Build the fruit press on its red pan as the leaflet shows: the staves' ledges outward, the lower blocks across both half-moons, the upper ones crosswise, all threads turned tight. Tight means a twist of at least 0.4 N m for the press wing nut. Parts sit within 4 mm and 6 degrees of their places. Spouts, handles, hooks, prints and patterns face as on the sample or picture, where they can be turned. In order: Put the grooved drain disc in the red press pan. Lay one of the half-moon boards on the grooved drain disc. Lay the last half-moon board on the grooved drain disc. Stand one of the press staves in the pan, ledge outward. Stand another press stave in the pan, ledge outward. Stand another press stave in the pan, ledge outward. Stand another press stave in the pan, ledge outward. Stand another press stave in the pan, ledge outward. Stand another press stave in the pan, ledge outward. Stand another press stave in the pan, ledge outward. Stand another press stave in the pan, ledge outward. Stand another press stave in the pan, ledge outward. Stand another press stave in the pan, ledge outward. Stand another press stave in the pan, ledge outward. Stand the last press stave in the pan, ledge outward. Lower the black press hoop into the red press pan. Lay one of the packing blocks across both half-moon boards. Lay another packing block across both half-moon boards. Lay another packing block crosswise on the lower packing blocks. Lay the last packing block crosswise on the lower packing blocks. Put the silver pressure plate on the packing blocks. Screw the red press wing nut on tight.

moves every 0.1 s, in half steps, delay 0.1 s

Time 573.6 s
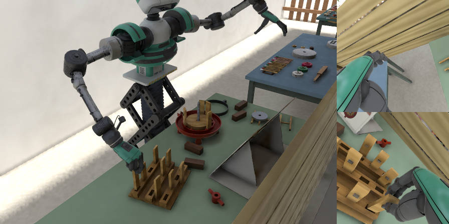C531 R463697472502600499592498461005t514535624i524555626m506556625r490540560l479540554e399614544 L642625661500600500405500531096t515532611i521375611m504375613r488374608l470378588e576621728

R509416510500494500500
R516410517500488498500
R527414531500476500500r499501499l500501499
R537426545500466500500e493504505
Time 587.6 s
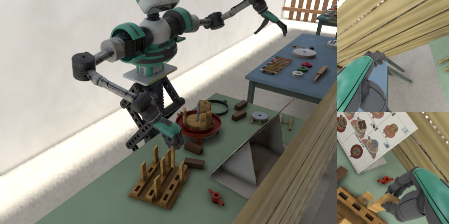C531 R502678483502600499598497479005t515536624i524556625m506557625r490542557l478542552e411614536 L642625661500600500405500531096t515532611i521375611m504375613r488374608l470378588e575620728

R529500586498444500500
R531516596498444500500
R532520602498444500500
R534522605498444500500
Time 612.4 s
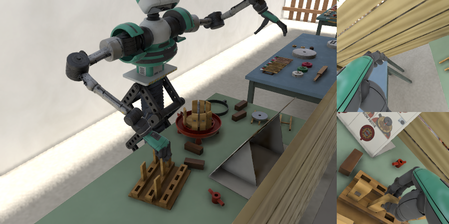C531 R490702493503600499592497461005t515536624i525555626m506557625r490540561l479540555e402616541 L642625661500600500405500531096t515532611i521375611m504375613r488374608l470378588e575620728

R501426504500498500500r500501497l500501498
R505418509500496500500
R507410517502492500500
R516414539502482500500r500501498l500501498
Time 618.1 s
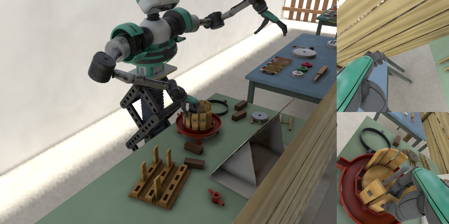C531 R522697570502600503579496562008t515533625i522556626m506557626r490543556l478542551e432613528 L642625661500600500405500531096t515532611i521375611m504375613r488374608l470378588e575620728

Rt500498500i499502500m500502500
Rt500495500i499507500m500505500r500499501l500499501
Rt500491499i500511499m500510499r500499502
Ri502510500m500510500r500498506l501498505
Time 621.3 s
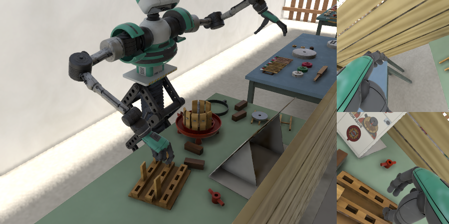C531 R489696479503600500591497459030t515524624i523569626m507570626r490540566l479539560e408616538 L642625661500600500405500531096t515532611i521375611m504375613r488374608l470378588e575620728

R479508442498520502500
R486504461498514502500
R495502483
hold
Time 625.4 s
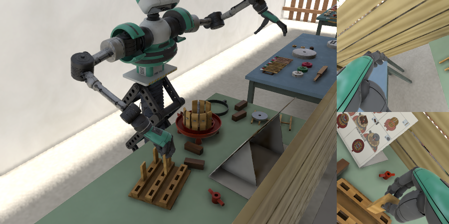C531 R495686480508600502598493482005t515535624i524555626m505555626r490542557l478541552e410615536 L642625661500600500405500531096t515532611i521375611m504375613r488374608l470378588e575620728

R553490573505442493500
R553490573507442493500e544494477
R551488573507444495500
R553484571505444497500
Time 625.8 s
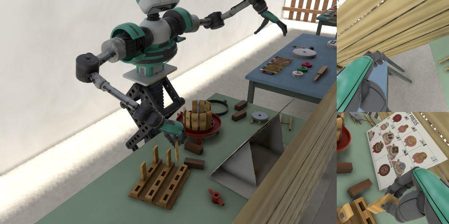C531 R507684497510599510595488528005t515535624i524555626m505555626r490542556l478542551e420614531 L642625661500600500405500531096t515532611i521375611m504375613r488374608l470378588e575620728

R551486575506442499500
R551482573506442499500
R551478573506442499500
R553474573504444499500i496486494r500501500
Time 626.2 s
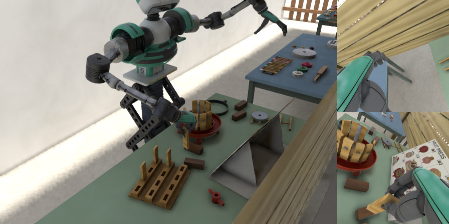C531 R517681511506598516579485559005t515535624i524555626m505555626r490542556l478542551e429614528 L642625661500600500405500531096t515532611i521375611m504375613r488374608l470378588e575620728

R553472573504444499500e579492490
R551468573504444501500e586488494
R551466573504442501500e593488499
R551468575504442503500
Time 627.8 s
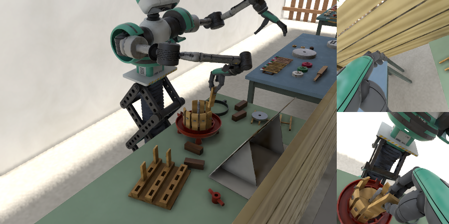C531 R554661567480598502431484570005t514535624i522556626m505555625r490543556l478542551e504605554 L642625661500600500405500531096t515532611i521375611m504375613r488374608l470378588e575620728

R522514542496446487500e532476550
R515526533496450485500
R507562519498464488500
R505592509499478492500
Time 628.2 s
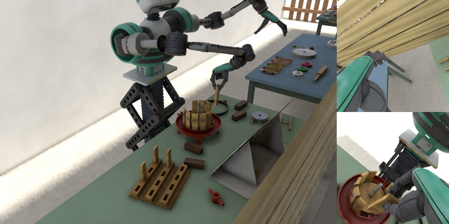C531 R558664574488599494410492544005t514535624i522556626m505555625r490543556l478542551e508602560 L642625662500600500405500531096t515532611i521375611m504375613r488374608l470378588e575620728

R502600502501488496500
R500588502501494496500e504558501
R500564502e500552498
R500542502498498498500e500542500
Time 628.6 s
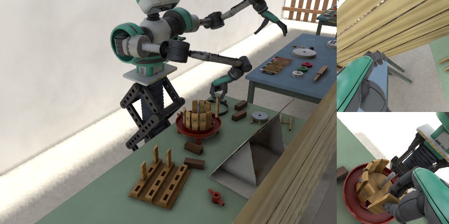C531 R559684576493600493406495533005t514535624i522556626m505555625r490543556l478542551e510615561 L643625661500600500405500531096t515532611i521375611m504375613r488374608l470378588e575620728

R500520502
hold
hold
hold
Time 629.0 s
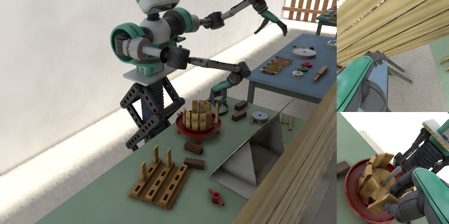C531 R559688576494600493405496532005t514535624i522556626m505555625r490543556l478542551e510618562 L642625661500600500405500531096t515532611i521375611m504375613r488374608l470378588e575620728

R494504501
R487508504498498502500t501524490
R483512505497496504500
R481512507497496506500
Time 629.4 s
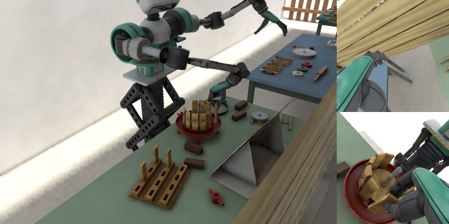C531 R557690577493599491405496530005t514535624i522555626m505555625r490543556l478542551e509618561 L642625661500600500405500531096t515532611i521375611m504375613r488374608l470378588e575620728

R483514507497498506500
R485512506495498503500
R491512503
R496510501500500502500
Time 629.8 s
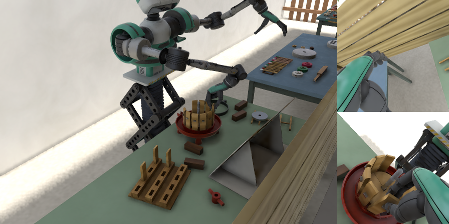C531 R554692578490599489405494529005t514535624i522555626m505555625r490543556l478542551e509619560 L642625661500600500405500531096t515532611i521375611m504375613r488374608l470378588e575620728

R499506504
R501502506
R503500507
hold
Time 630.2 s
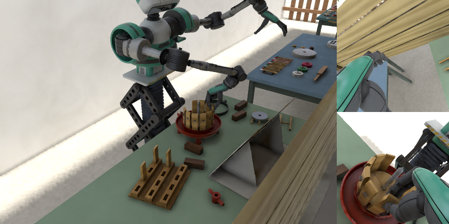C531 R554694579489599489405493529005t514535624i522555626m505555625r490543556l478542551e509620561 L642625661500600500405500531096t515532611i521375611m504375613r488374608l470378588e575620728

R502502502
R500506498502500498500
R501506494505500497500
R502504490507500497500
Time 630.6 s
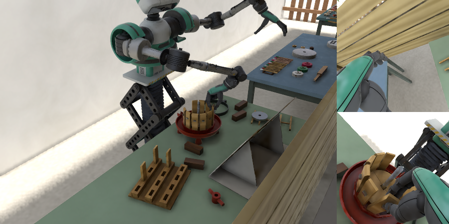C531 R554695578490599491405494529005t514535624i522555626m505555625r490543556l478542551e509621561 L642625661500600500405500531096t515532611i521375611m504375613r488374608l470378588e575620728

R502504488507500497500
R502504488509500497500
R500506490507500497500
R497510493506500499500
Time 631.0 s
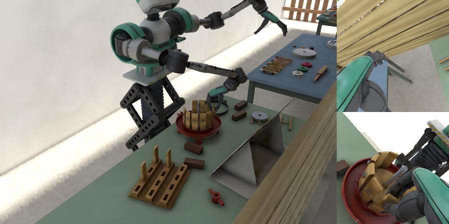C531 R554696576492600496404494529005t514535624i522555625m505555625r490543556l478542551e508622559 L642625661500600500405500531096t515532611i521375611m504375613r488374608l470378588e575620728

R494512497504500499500
R492508497505500497500
R494504497
R496502499
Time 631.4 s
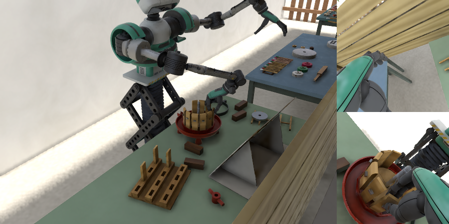C531 R553697576494600499404494529005t514535624i522555625m505555625r490543556l478542551e506623557 L642625661500600500405500531096t515532611i521375611m504375613r488374608l470378588e575620728

hold
hold
hold
Rt500513496i500493497m500494497
Rt499500500i500499500m500499500
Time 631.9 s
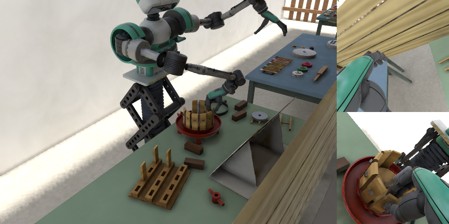C531 R553698576494600499404494529005t514535624i522555625m505555625r490543556l478542551e506623557 L642625661500600500405500531096t515532611i521375611m504375613r488374608l470378588e575620728

Rt500499500i500501500m500501500
Rt500499500i499502500m500502500
Rt500499500i499502500m500502500
Rt500498500i499503500m500503500
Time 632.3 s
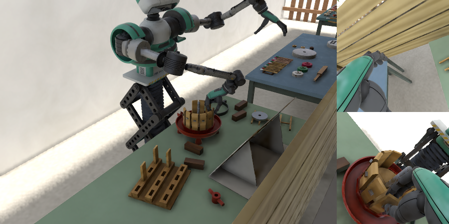C531 R553698576494600499404494529010t513532624i522557626m505557626r490543556l478542551e506623557 L642625661500600500405500531096t515532611i521375611m504375613r488374608l470378588e575620728

Rt501492500i500509500m500510500r500498503l500499503
Rt501491500i501511500m501511500r500497504
Rt501494500i502509500r500498506l501498506
Rt501498500l501499503
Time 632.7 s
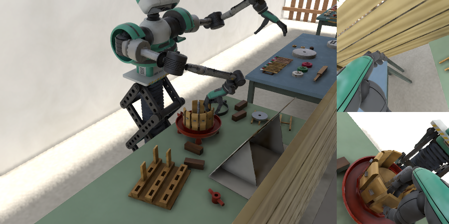C531 R553698576494600499404494529029t514524624i522568626m506568626r490540560l478540554e506623557 L642625661500600500405500531096t515532611i521375611m504375613r488374608l470378588e575620728

Rl500501503
Rr500500502l500500502
R500490500r500500502
R500476500r500500502
R500458500r500500502l501500501e497472491
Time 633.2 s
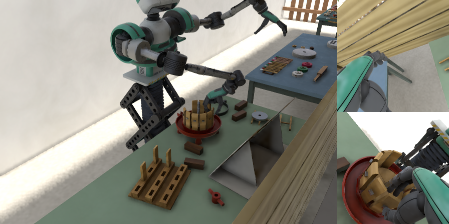C531 R553697576494600499404494529030t515524624i523569626m506569626r490540564l478540558e506622557 L642625661500600500405500531096t515532611i521375611m504375613r488374608l470378588e575620728

R498442498r500500502e494464487
R491442490500512502500e483470477
R481456477502528500500l500499501e470478461
R473472465500544500500
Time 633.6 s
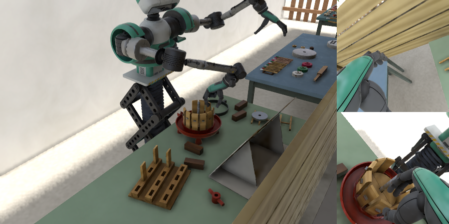C531 R552686575493600499406494534030t515524624i523569626m506569626r490540566l479540559e503615552 L642625661500600500405500532096t515532611i521375611m504375613r488374608l470378588e575620728

R472484461500552500500
R470490461500556500500
R468494462502558500500e436496447
R468498460502558500500e431494450
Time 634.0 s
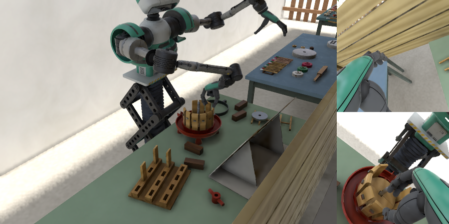C531 R546683567494600501425495566030t515524624i523569626m506569626r490540566l478539559e491614540 L642625661500600500405500532096t515532611i521375611m504375613r488374608l470378588e575620728

R467500456500556500500e427498454
R465506456500556500500e422502457
R463506455500556498500e415496462
R463508455500556498500
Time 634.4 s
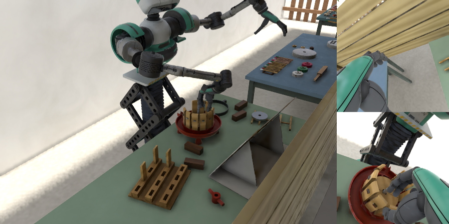C531 R540683560495600503453495588030t515524624i523569626m506569626r490540566l478539559e479614533 L642625661500600500405500531096t515532611i521375611m504375613r488374608l470378588e575620728

R463508455500556500500
R464512458500556500500
R465510456500556500500
R465510456500558500500
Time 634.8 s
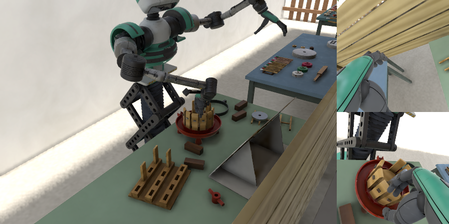C531 R533685551497600505492495600030t515524624i523569626m506569626r490540566l478539559e461614528 L642625661500600500405500532096t515532611i521375611m504375613r488374608l470378588e575619728

R465512456500558500500e416496494
R462512457498556500500e419494499
R462512457498556500500e416498505
R464512458500556498500e419504509
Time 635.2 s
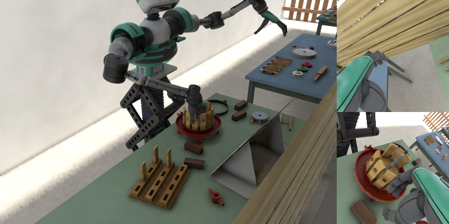C531 R525688541499600505533496594030t515524624i523569626m506569626r490540566l478539559e444614526 L642625661500600500405500531096t515532611i521375611m504375613r488374608l470378588e575620728

R465512456500556498500e421502513
R462512457500556500500e426500516
R464512458500556500500
R466512458498556500500
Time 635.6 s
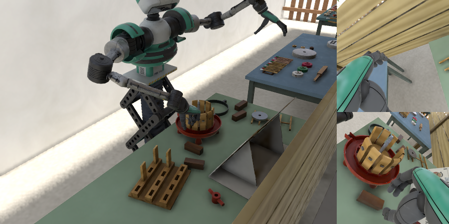C531 R517690531501600505571496570030t515524624i523569626m506569626r490540566l478539559e424615530 L642625661500600500405500532096t515532611i521375611m504375613r488374608l470378588e575620728

R462514457498556502500
R462512459498556502500
R464512460500556500500
R464512458500558500500
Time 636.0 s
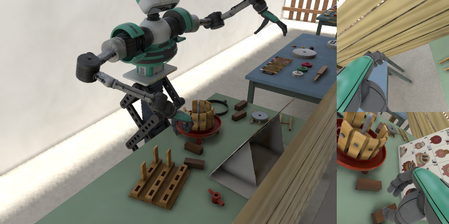C531 R511693524502600503591497541030t515524624i523569626m506569626r490540566l478539559e415615534 L642625661500600500405500532096t515532611i521375611m504375613r488374608l470378588e575620728

R464512458498558500500
R464512460498556500500
R464514460500556500500
R468512460500554502500
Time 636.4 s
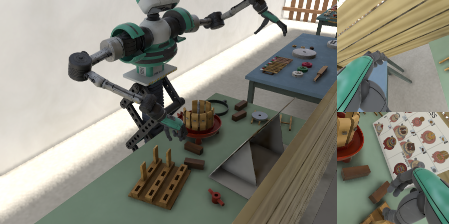C531 R502696514503600501600497496030t515524624i523569626m506569626r490540566l478539559e404616540 L642625661500600500405500531096t515532611i521375611m504375613r488374608l470378588e575620728

R471510467500548502500
R478506474500538500500
R485506481500528500500
R490504488500516500500
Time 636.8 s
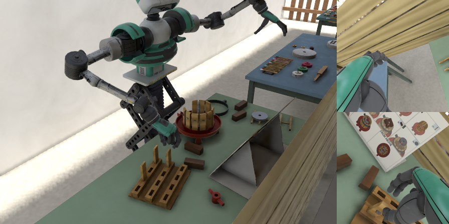C531 R497698508503600500594497465030t515524624i523569626m506569626r490540566l478539559e401616543 L642625661500600500405500531096t515532611i521375611m504375613r488374608l470378588e575620728

hold
R498500498498502500500
hold
hold
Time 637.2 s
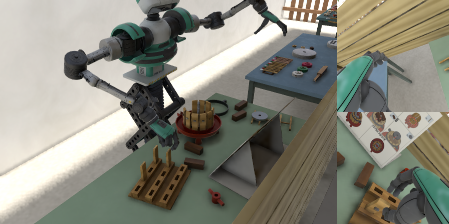C531 R496698507503600499592497461030t515524624i523569626m506569626r490540566l478539559e401616543 L642625661500600500405500531096t515532611i521375611m504375613r488374608l470378588e575620728

hold
R500510502502500502500
R498522502
R498532502
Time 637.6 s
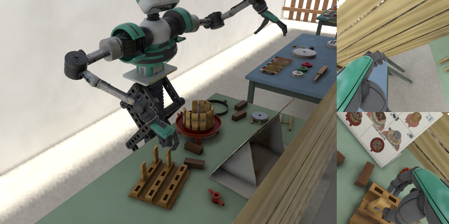C531 R496700507502600500592498460030t515524624i523569626m506569626r490540566l478539559e401616542 L642625661500600500405500531096t515532611i521375611m504375613r488374608l470378588e575620728

R500534500
R500532502
R500524500
R500514500
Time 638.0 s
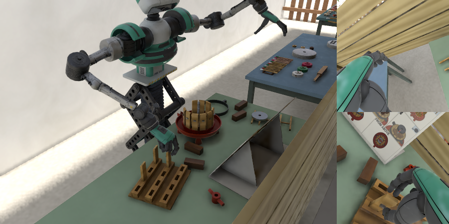C531 R496707507502600500592498461030t515524624i523569626m506569626r490540566l478539559e404616540 L642625661500600500405500531096t515532611i521375611m504375613r488374608l470378588e575620728

hold
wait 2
Rt500505500i500494500m500494500
hold
Rt500505500i500494500m500494500
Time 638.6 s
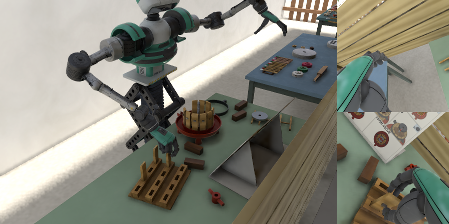C531 R496708507502600500592498461025t515526624i523566626m506566626r490540566l478539559e404616540 L642625661500600500405500531096t515532611i521375611m504375613r488374608l470378588e575620728

Rt500504500i500494499m500494499
Rt500504500i500494500m500494500
Rt500504500i500495500m500494500
Rt500504500i500495500m500495500
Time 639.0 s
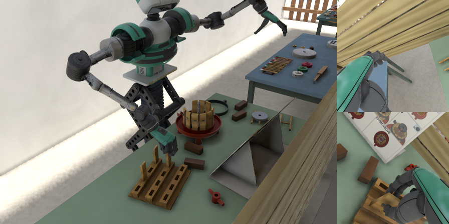C531 R496707507502600500592498461012t515531624i523559626m506558626r490540566l478539559e404616540 L642625661500600500405500531096t515532611i521375611m504375613r488374608l470378588e575620728

Rt500504500i500494500m500494500
Rt500499500i500494500m500499500
Rt501510497i499496498m500496497r500500499l501500499
Rt502520493i498493496m500492495r500500497l501500497
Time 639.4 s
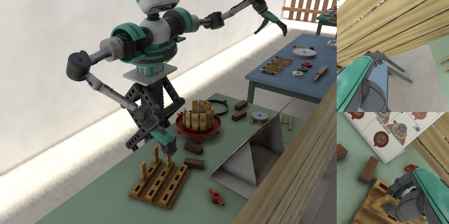C531 R496707507502600500592498461008t515531625i524554626m506555626r490540566l478539559e404616540 L642625661500600500405500531096t515532611i521375611m504375613r488374608l470378588e575620728

Rt503528489i498491495m499489494
R500490500i498489495r500500497l501500497
R500476502i498488495m499488494r500500497l501501497
R500458502i497488495
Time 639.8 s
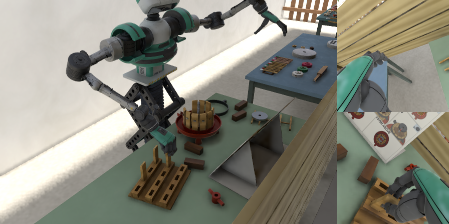C531 R496706507502600500592498460005t515535624i524555625m506555625r490540563l479539556e403616541 L642625661500600500405500531096t515532611i521375611m504375613r488374608l470378588e575620728

R500442502r500500497l500500498
R502434502502502500500r500501497l500500498e479500519
R506430503502506500500e483504519
R517438509508518499500
